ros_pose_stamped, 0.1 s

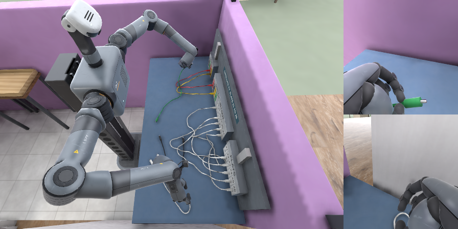R 444 -482 143, 40 11 -91, 9 -99 -8, 6, tips 17 31 108, 25 62 109, 6 44 75, -13 40 66. L 510 457 96, 40 24 -88, 66 -74 10, 0, tips 16 -36 108, 24 -51 109, 6 -44 68, -13 -42 60. Base. Camera 403 -569 984, -3 53 -85, 100 -1 -4
right_pose: {position: {x: 0.4437, y: -0.4823, z: 0.1426}, orientation: {x: -0.976, y: -0.036, z: -0.207, w: 0.047}}
right_gripper: {position: 0.0060}
right_thumb: {thumb_x: 0.0173, thumb_y: 0.0306, thumb_z: 0.1077}
right_index: {index_x: 0.0253, index_y: 0.0621, index_z: 0.1088}
right_middle: {middle_x: 0.0056, middle_y: 0.0441, middle_z: 0.0747}
right_ring: {ring_x: -0.0131, ring_y: 0.0399, ring_z: 0.0662}
left_pose: {position: {x: 0.5095, y: 0.4567, z: 0.0960}, orientation: {x: -0.903, y: -0.356, z: -0.238, w: 0.038}}
left_gripper: {position: 0.0000}
left_thumb: {thumb_x: 0.0155, thumb_y: -0.0359, thumb_z: 0.1077}
left_index: {index_x: 0.0243, index_y: -0.0513, index_z: 0.1094}
left_middle: {middle_x: 0.0056, middle_y: -0.0443, middle_z: 0.0678}
left_ring: {ring_x: -0.0134, ring_y: -0.0418, ring_z: 0.0604}
base: {forward: 0.0000, left: 0.0000, turn_left: 0.000}

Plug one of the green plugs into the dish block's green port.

right_pose: {position: {x: 0.4438, y: -0.4826, z: 0.1423}, orientation: {x: -0.977, y: -0.036, z: -0.207, w: 0.046}}
right_gripper: {position: 0.0058}
right_thumb: {thumb_x: 0.0172, thumb_y: 0.0303, thumb_z: 0.1076}
right_index: {index_x: 0.0251, index_y: 0.0626, index_z: 0.1085}
right_middle: {middle_x: 0.0056, middle_y: 0.0435, middle_z: 0.0741}
right_ring: {ring_x: -0.0133, ring_y: 0.0397, ring_z: 0.0660}
left_pose: {position: {x: 0.5622, y: 0.4667, z: 0.0888}, orientation: {x: -0.922, y: -0.309, z: -0.233, w: 0.025}}
left_thumb: {thumb_x: 0.0185, thumb_y: -0.0474, thumb_z: 0.1022}
left_index: {index_x: 0.0233, index_y: -0.0413, index_z: 0.1024}
left_middle: {middle_x: 0.0056, middle_y: -0.0445, middle_z: 0.0677}
left_ring: {ring_x: -0.0133, ring_y: -0.0417, ring_z: 0.0600}
base: {forward: -0.0001, left: 0.0000, turn_left: 0.000}
